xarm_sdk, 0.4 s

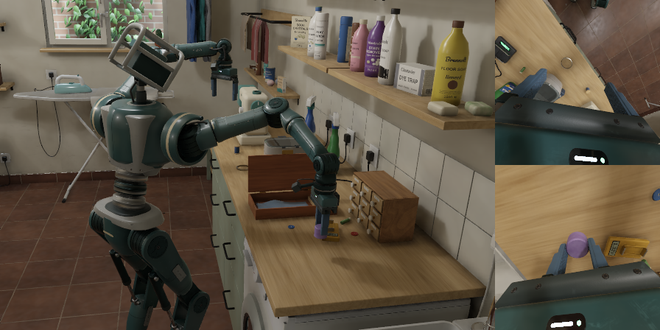R 150 -704 94, -1 -1 -100, 63 77 -1, 38. L 480 16 350, 0 0 -100, 0 100 0, 110. Base. Camera -1003 -1370 774, 72 60 -34, 65 -76 2
right.set_servo_cartesian([150.0, -704.2, 94.0, -179.5, 0.0, 140.8])
right.set_gripper_position(297)
left.set_servo_cartesian([480.2, 16.2, 349.8, 180.0, 0.0, -179.9])
left.set_gripper_position(850)
base.move(0.0, 0.0, 0.0)

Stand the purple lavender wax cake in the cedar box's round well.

right.set_servo_cartesian([233.5, -654.8, 94.6, -179.7, 0.0, 140.8])
right.set_gripper_position(234)
left.set_servo_cartesian([480.3, 16.4, 349.8, 180.0, 0.0, -179.9])
base.move(0.0, 0.1, 0.0)
